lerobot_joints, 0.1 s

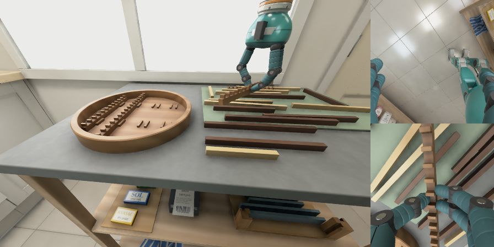R joints 23 126 -34 127 -69 57 29, 277 -441 103, -1 0 -100, -99 11 1, 6, tips 0 -12 144, 12 11 146, -12 11 146. L joints 61 101 -18 110 -64 114 -52, 321 403 312, 0 -1 -100, 0 -100 1, 126, tips 0 75 145, 12 -74 147, -12 -74 147. Torso joints 480. Base. Head -46 33. Camera 170 -64 195, 59 -61 -54, -72 -70 0
{"right_j1.pos": 22.5, "right_j2.pos": 125.6, "right_j3.pos": -33.6, "right_j4.pos": 127.1, "right_j5.pos": -68.9, "right_j6.pos": 57.3, "right_j7.pos": 29.2, "right_grip.pos": 4, "right_thumb_x.pos": 0.0, "right_thumb_y.pos": -11.6, "right_thumb_z.pos": 144.5, "right_index_x.pos": 11.5, "right_index_y.pos": 10.9, "right_index_z.pos": 146.4, "right_middle_x.pos": -11.5, "right_middle_y.pos": 11.2, "right_middle_z.pos": 146.0, "left_j1.pos": 61.2, "left_j2.pos": 101.1, "left_j3.pos": -17.8, "left_j4.pos": 110.1, "left_j5.pos": -63.9, "left_j6.pos": 114.4, "left_j7.pos": -52.4, "left_grip.pos": 100, "left_thumb_x.pos": 0.0, "left_thumb_y.pos": 75.1, "left_thumb_z.pos": 145.4, "left_index_x.pos": 11.5, "left_index_y.pos": -74.1, "left_index_z.pos": 146.5, "left_middle_x.pos": -11.5, "left_middle_y.pos": -74.1, "left_middle_z.pos": 146.5, "t1.pos": 479.6, "forward.pos": 0.0, "left.pos": 0.0, "turn_left.pos": 0.0, "pan.pos": -45.9, "tilt.pos": 32.5}

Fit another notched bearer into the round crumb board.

{"right_j1.pos": 24.2, "right_j2.pos": 109.3, "right_j3.pos": -22.8, "right_j4.pos": 125.0, "right_j5.pos": -78.0, "right_j6.pos": 73.4, "right_j7.pos": 34.1, "right_grip.pos": 0, "right_thumb_x.pos": 0.0, "right_thumb_y.pos": -0.7, "right_thumb_z.pos": 139.7, "right_index_x.pos": 11.5, "right_index_y.pos": 1.0, "right_index_z.pos": 142.5, "right_middle_x.pos": -11.5, "right_middle_y.pos": 2.7, "right_middle_z.pos": 142.4, "left_j1.pos": 61.0, "left_j2.pos": 101.0, "left_j3.pos": -17.9, "left_j4.pos": 110.1, "left_j5.pos": -64.0, "left_j6.pos": 114.4, "left_j7.pos": -52.4, "left_grip.pos": 100, "left_thumb_x.pos": 0.0, "left_thumb_y.pos": 75.1, "left_thumb_z.pos": 145.4, "left_index_x.pos": 11.5, "left_index_y.pos": -74.1, "left_index_z.pos": 146.5, "left_middle_x.pos": -11.5, "left_middle_y.pos": -74.1, "left_middle_z.pos": 146.5, "t1.pos": 480.2, "forward.pos": -0.1, "left.pos": 0.0, "turn_left.pos": 0.0, "pan.pos": -45.8, "tilt.pos": 32.5}
